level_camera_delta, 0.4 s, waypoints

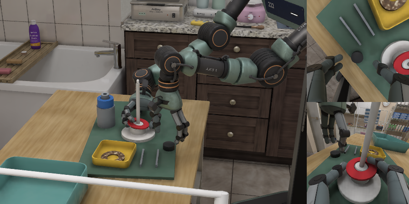R -41 706 1362, -2 22 -98, -98 -19 -2, 51, tips 0 -34 145, 12 29 146, -12 40 147. L 44 694 1271, 1 100 0, -72 1 69, 72, tips 0 45 145, 12 -43 147, -12 -45 147. Base. Camera 757, 0 42 91, 100 0 0

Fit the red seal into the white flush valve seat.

R501497501500500500483t500505499i500497499m500494499 L500500500500500500501t500500500i500500500m500500500 B500500500
